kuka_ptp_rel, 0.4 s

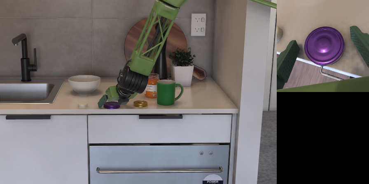R joints 3 68 89 -117 41 -26, 1074 -191 17, 55 -61 -58, -75 -67 0, 94. Torso joints 860. Base. Camera 530 1573 540, 23 -94 -25, -97 -24 1

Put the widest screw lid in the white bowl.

PTP_REL {A1 -0.01, A2 0.01, A3 0.00, A4 -0.07, A5 0.04, A6 0.04}
GRIP(62.0)
